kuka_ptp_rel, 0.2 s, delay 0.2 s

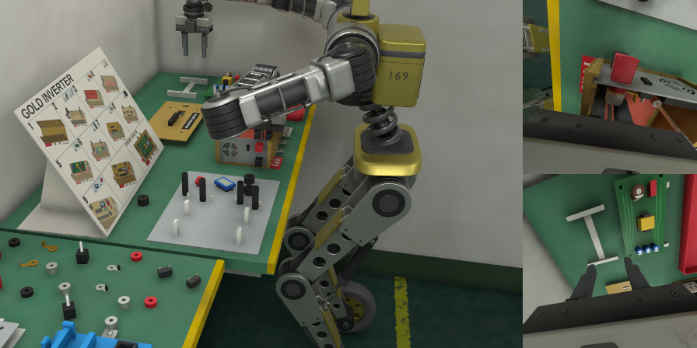R joints 92 50 -86 68 89 -95 -66, 536 -367 138, 0 0 -100, -99 10 0, 50. L joints 73 30 -96 134 70 -90 11, 255 71 17, 0 0 -100, 100 -5 0, 14. Torso joints 362. Base. Camera 104 1457 710, 10 -87 -48, -99 -13 3

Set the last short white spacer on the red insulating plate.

R: PTP_REL {A1 0.02, A2 0.09, A3 0.01, A4 0.15, A5 0.01, A6 -0.01, A7 0.06}
L: PTP_REL {A1 -0.03, A2 -0.02, A3 -0.05, A4 0.04, A5 -0.07, A6 0.00, A7 0.08}
L: GRIP(28.6)
